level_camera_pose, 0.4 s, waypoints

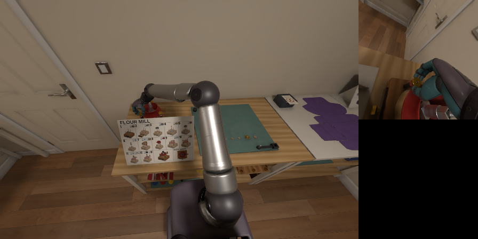R -265 603 565, -1 100 -1, -95 0 30, 19, tips 14 30 123, 23 64 125, 5 63 125, -10 43 56, -22 42 51. Base. Camera 759, 0 76 65, 100 0 0
R434651391499600499405500530019t500500500i500500500m500500500r500500500l500500500 B500500500

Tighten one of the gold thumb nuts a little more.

R434651391500600500417500556004t504529488i498485495m500483493l501499500
